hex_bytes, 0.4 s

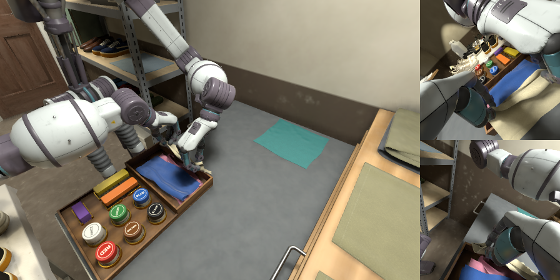R -183 511 612, -7 100 6, 71 1 71, 0, tips 23 51 152, 30 71 154, 6 68 153. L -60 515 487, 8 99 -9, 71 1 70, 0, tips 23 -47 152, 31 -65 154, 7 -62 153. Base. Camera 606, -1 64 77, 100 2 0

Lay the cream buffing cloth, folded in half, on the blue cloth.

7DD6C78A3808766890FFF80080080080080080080080080080868E8C6841889862FFF800800800800800800800800800800800800
